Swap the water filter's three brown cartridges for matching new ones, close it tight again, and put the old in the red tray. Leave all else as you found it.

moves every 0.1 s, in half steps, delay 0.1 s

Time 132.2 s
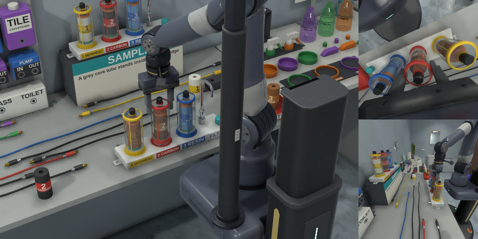C535 R479753620500600500414500449056e536643582

R500496500501382498500
R500496500501382498500
R500496500501382498500
R500496500501384498500
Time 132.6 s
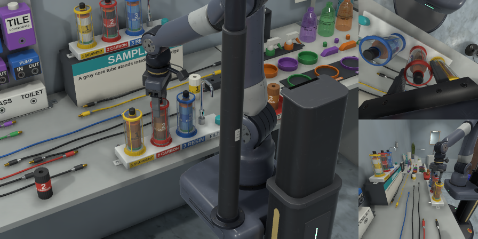C535 R479753620499600500485500401056e536643582

R500496500501382498500
R500496500501382498500
R500496500503382499500
R500496500503384499500
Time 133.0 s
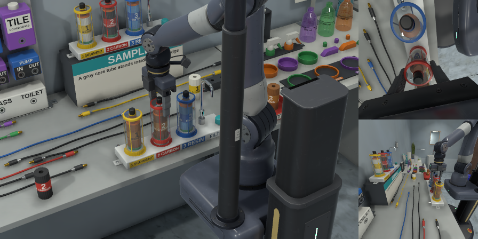C535 R479753620500600499568500427056e535643582

R500496500502384501500
R500496500502384501500
R500496500502384501500
R500496500502386501500
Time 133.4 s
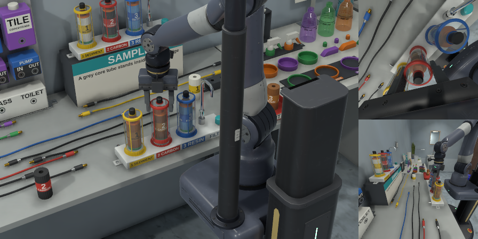C535 R479753620500600499600500506056e535643582

R500496500502402501500
R500496500502424501500
R500498500500458500500
R502498501499486502500
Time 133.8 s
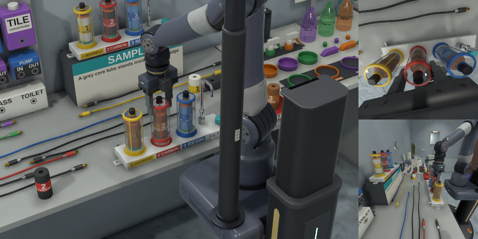C535 R479752620501600500575500566056e536643582

hold
hold
R500484500
R500466500
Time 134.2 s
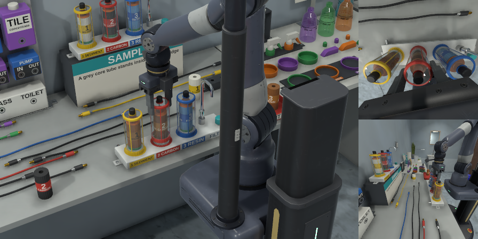C535 R479752620500600500573500568056e536643582

R503444499
R503426499
R502402501
R498386499
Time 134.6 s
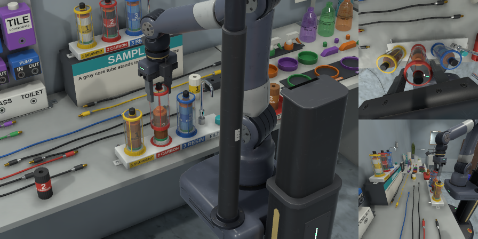C535 R479738620500600500574501568056e542642578

R488380493501496498500
R472390480501492498500
R442422461500484500500
R416462445498476499500
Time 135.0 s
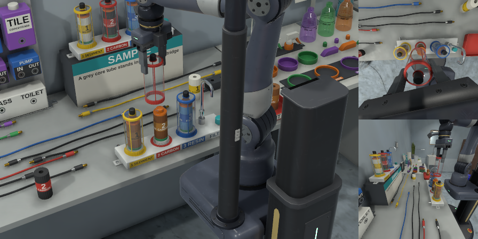C535 R474713617500600501570500571056e548643574

R403494437498472499500
R396514433499472502500
R394524432499472502500
R396530433499472502500
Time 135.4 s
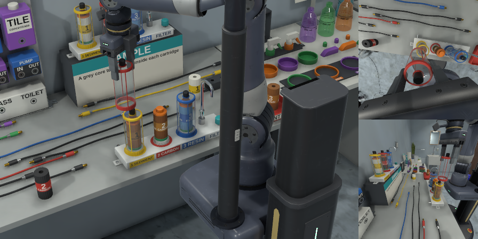C535 R452712603501600500554499584056e536643579

R404548438499474502500
R418570447499476502500
R440594460499482502500
R465614476499490502500
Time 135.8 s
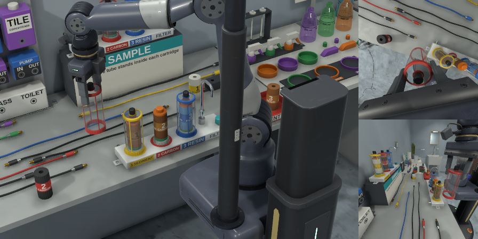C535 R433725590501600500537499593056e517646581

R486622489
R497618498
R502590501
R502556501
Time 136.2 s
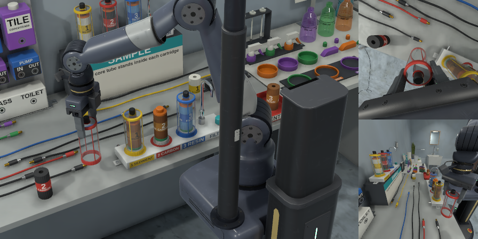C535 R429750588500600500535500594056e506650581

R503526499
hold
hold
hold
R502498501
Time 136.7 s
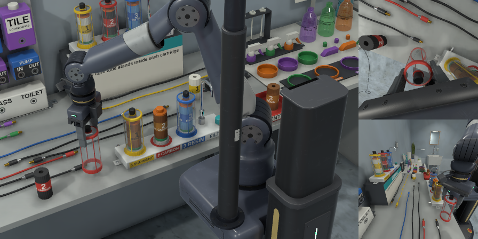C535 R430755588500600500535500594056e503652581

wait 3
R503506502
R504514500
R503524499
R503530499
